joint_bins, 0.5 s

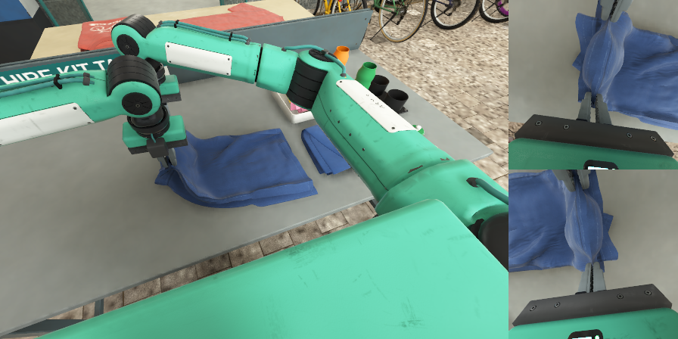R joints 85 6 -78 73 87 -98 -111, 623 67 137, -8 6 -100, 3 100 5, 3. L joints 92 29 -88 117 87 -95 85, 484 73 137, 9 6 -99, -4 -100 -6, 9. Torso joints 562. Base. Camera 125 -22 542, 55 -18 -82, -32 -95 0

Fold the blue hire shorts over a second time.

121 107 119 105 118 134 127 0 117 153 120 138 113 145 115 12 128 128 128 128
